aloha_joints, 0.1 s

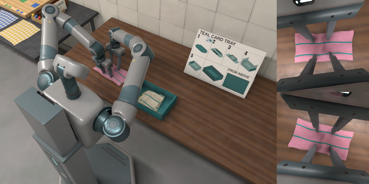R joints 106 -16 -111 65 -54 78 70, 533 215 15, -19 -1 -98, -5 100 0, 55. L joints 124 43 -126 140 85 -65 96, 454 211 16, 19 1 -98, 5 -100 0, 54. Torso joints 509. Base. Camera -333 -737 1257, 48 42 -77, 62 -78 -4
[2.160, 0.750, -2.201, 2.445, 1.488, -1.135, 1.669, 0.42, 1.853, -0.278, -1.932, 1.132, -0.947, 1.370, 1.214, 0.43, 0.509, 0.000, 0.000, 0.000]

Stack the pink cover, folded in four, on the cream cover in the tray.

[2.160, 0.753, -2.202, 2.444, 1.489, -1.135, 1.665, 0.43, 1.852, -0.280, -1.932, 1.130, -0.946, 1.372, 1.214, 0.43, 0.508, 0.000, 0.000, 0.000]
